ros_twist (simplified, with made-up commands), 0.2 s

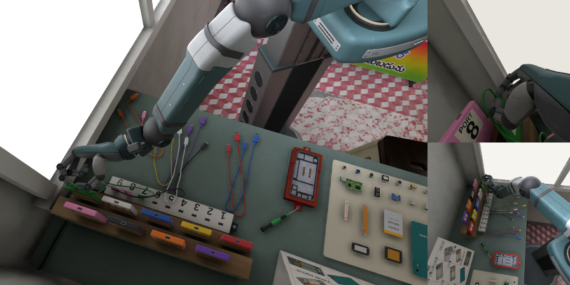R 173 -789 978, 65 -70 -28, -71 -70 10, 1, tips 17 34 107, 20 57 109, 6 45 62. Base. Camera 446 -595 1599, -39 22 -89, 36 93 7

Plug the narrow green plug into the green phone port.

twist: {linear: {x: -0.001, y: 0.000, z: -0.011}, angular: {x: 0.00, y: 0.00, z: 0.00}}
gripper: {position: 0.000}
thumb: {thumb_x: 0.000, thumb_y: 0.000, thumb_z: 0.000}
index: {index_x: 0.000, index_y: 0.000, index_z: 0.000}
middle: {middle_x: 0.000, middle_y: 0.000, middle_z: 0.000}
cmd_vel: {linear: {x: 0.000, y: 0.000}, angular: {z: 0.00}}
